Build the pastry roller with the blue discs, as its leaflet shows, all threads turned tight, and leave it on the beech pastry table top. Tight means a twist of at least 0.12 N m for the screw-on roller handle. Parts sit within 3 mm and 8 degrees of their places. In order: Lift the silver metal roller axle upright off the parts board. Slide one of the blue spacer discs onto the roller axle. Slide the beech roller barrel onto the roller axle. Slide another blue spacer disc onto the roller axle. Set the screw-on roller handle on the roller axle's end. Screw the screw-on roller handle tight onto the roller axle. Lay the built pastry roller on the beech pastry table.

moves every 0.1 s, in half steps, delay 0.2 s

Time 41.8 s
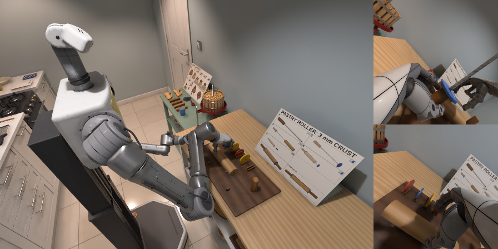C538 R533695436499600500591501542069t512509634i526593635m507594635r489544571e493660339 L500702458568500427427502432035t514475634i525424635m507424636r489423632e368680457

hold
hold
hold
R498508499
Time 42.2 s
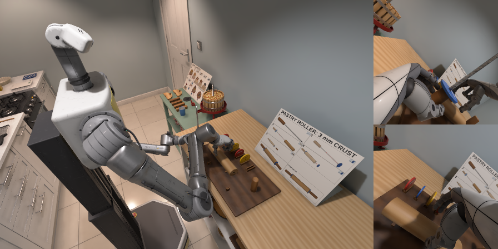C538 R533697436500600500591500542069t512509634i526593635m507594635r489544571e493661339 L500702458568500427427502432035t514475634i525424635m507424636r489423632e368680457

R498520499
R497532498
R497540498e490506497
R498540499e492504498
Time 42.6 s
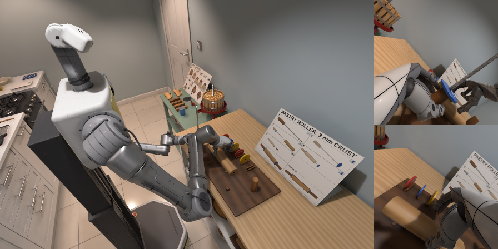C538 R533701435500600500591500542069t512509634i526593635m507594635r489544571e491662339 L500702458568500427427502432035t514475634i525424635m507424636r489423632e368680457

R498536499e491506499
R498528499e493506500
R498520499
R498510499
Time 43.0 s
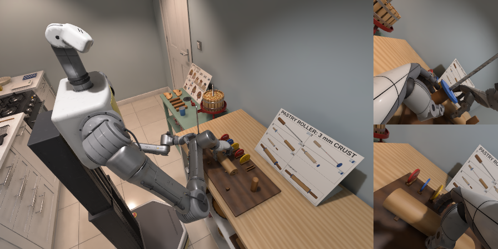C538 R532709435500600500591500542069t512509634i526593635m507594635r489544571e489663338 L500702458568500427427502432035t514475634i525424635m507424636r489423632e368680457

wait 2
Rt500501500i500498500m500498500
Rt501504500i500495500m500495500
Ri500495500
Ri500495500m500495500
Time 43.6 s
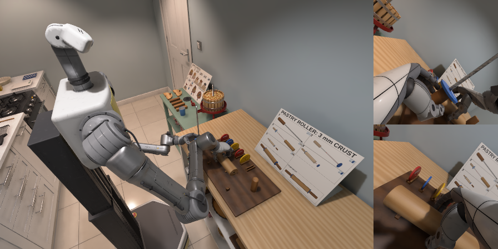C538 R532711435500600500591500542068t512509634i526592635m507593635r489544571e489663338 L500702458568500427427502432035t514475634i525424635m507424636r489423632e368680457

Rt501503500i500495500m500495500
Rt501503500i500495500m500495500
Rt501504500i500495500m500495500
Rt501504500i500495500m500495500
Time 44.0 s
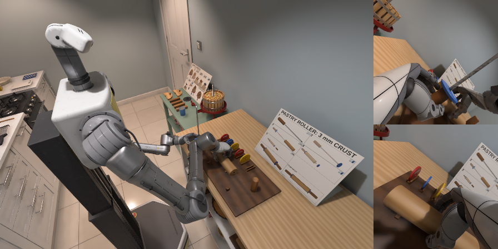C538 R532711435500600500591500542057t512513634i526586635m507586635r489544571e489663338 L500702458568500427427502432035t514475634i525424635m507424636r489423632e368680457

Rt500499500i500495500m500495500
Rt500506499i500497499m500497499
Rt501520497i499492499m500492498r500500498
Rt503533493i498487498m500487496r500500497
Rt503535491i498484497m500485495r500500497
